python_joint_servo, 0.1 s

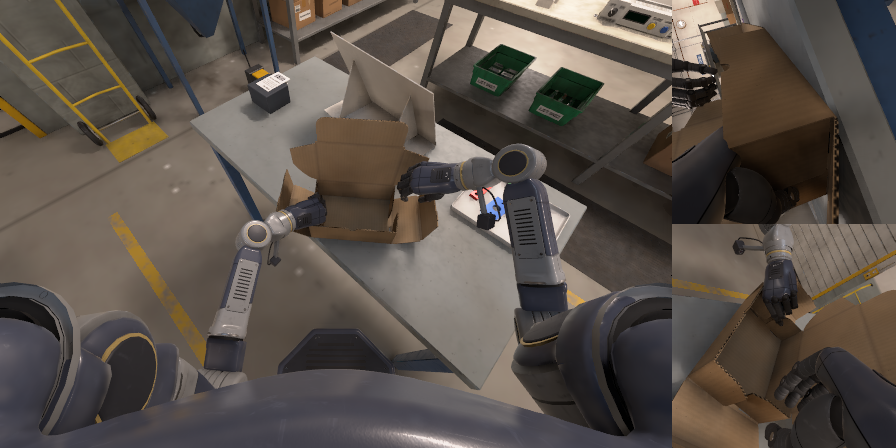R joints 62 36 -60 99 69 -85 -71, 472 -200 932, 30 4 -95, 17 98 9, 25, tips 15 27 124, 21 67 125, 4 66 125, -12 68 122, -28 70 109. L joints 9 -3 -14 93 59 -43 -140, 517 60 851, 90 -6 -43, 6 100 0, 0, tips 16 -40 124, 17 -52 125, 7 -45 63, -10 -43 56, -22 -42 51. Torso joints 609. Base. Head 0 60. Camera 98 0 1453, 50 0 -87, 0 -100 0
right.servo_j([1.089, 0.633, -1.041, 1.731, 1.205, -1.488, -1.232])
right.gripper.move(0.025)
right.move_thumb(0.015, 0.027, 0.124)
right.move_index(0.021, 0.067, 0.125)
right.move_middle(0.004, 0.066, 0.125)
right.move_ring(-0.012, 0.068, 0.122)
right.move_little(-0.028, 0.070, 0.109)
left.servo_j([0.163, -0.050, -0.245, 1.629, 1.023, -0.755, -2.445])
left.gripper.move(0.000)
left.move_thumb(0.016, -0.040, 0.124)
left.move_index(0.017, -0.052, 0.125)
left.move_middle(0.007, -0.045, 0.063)
left.move_ring(-0.010, -0.043, 0.056)
left.move_little(-0.022, -0.042, 0.051)
torso.move(0.609)
base.move(0.000, 0.000, 0.000)
head.move(0.001, 1.052)

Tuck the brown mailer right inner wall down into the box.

right.servo_j([1.163, 0.676, -0.951, 1.607, 1.403, -1.574, -1.277])
right.move_little(-0.028, 0.069, 0.109)
left.servo_j([0.163, -0.060, -0.243, 1.607, 1.081, -0.725, -2.531])
left.move_thumb(0.021, -0.062, 0.114)
left.move_index(0.021, -0.032, 0.115)
left.move_ring(-0.010, -0.043, 0.055)
left.move_little(-0.021, -0.041, 0.052)
